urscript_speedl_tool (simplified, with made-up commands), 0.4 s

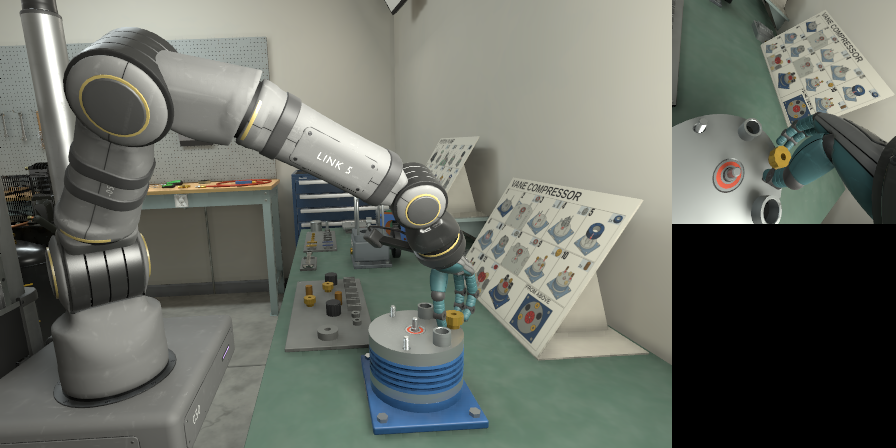R 159 253 534, -2 100 -2, 76 3 64, 36, tips 12 15 105, 20 63 105, 6 63 105. Base. Camera 368, -1 20 98, 100 4 0

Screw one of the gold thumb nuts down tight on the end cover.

speedl(in_tool([-0.001, -0.002, -0.001, 0.00, -0.01, -2.23]), a=5)
rq_move(147)
set_thumb([0.000, 0.006, 0.000])
set_index([0.000, -0.004, 0.000])
set_middle([0.000, -0.004, 0.000])
set_base([0.000, 0.000, 0.000])
